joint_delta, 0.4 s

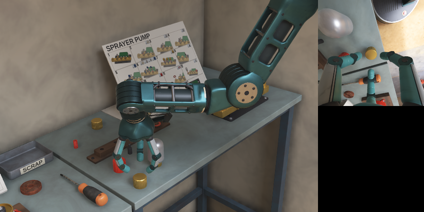R joints -57 22 75 -40 -104 -84, 360 308 70, 0 0 -100, -69 72 0, 52, tips 0 -34 153, 30 17 152, -30 17 152. Torso joints 811. Base. Camera -405 896 707, 68 -59 -44, -67 -74 -3

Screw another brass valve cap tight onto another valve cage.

R500505408510566555494t500505500i497498500m503499500 B500500500
